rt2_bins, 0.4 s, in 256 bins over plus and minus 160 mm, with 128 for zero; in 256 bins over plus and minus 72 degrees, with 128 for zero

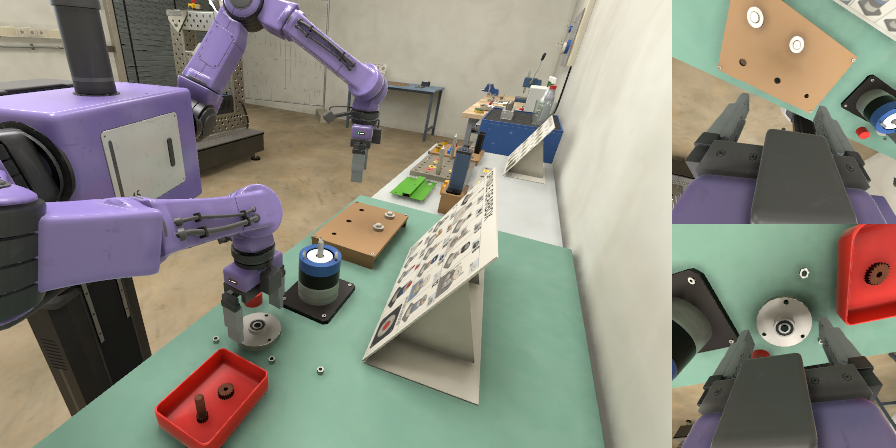R 367 -105 42, 0 0 -100, -36 -93 0, 94. L 491 310 198, 0 0 -100, 0 -100 0, 94. Base. Camera 562 -557 488, -12 88 -46, 98 17 7

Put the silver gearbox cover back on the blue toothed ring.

0 128 128 112 128 128 129 0 128 128 128 128 128 128 0 128 128 128
